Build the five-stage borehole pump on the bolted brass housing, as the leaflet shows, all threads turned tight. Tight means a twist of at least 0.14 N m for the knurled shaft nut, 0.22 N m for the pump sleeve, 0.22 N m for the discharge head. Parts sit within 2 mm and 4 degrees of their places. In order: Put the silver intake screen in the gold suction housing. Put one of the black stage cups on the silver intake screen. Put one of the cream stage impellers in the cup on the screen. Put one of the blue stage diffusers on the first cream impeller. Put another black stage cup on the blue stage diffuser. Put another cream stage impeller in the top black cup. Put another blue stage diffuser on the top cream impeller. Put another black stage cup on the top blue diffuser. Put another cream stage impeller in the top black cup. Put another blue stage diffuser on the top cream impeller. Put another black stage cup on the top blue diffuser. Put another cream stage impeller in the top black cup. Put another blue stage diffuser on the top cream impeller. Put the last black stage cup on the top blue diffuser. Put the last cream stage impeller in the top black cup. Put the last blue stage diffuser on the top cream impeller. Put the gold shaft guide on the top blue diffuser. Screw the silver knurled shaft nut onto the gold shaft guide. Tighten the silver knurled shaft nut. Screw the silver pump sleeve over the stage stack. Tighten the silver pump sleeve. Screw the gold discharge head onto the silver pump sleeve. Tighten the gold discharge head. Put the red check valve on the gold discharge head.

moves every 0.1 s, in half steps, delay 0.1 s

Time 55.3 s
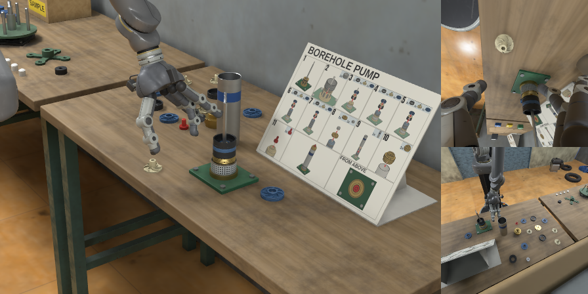C526 R473679630531591473566500575103t500431676i530622659m500557678r470625657e403529645

R455546508t500509500m500488493
R472534504t500510500m500488488
R488524502t500510500m500488484
R496512501t500510500m500489488
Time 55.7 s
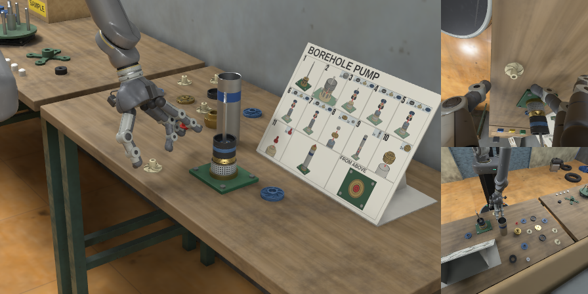C526 R462689632531591473566500575078t500440676i530622659m500541672r470625657e398536654

Rt500509498m500497493
Rt500511491m500497498
Rt500512487m500497500
Rt500512484m500497500
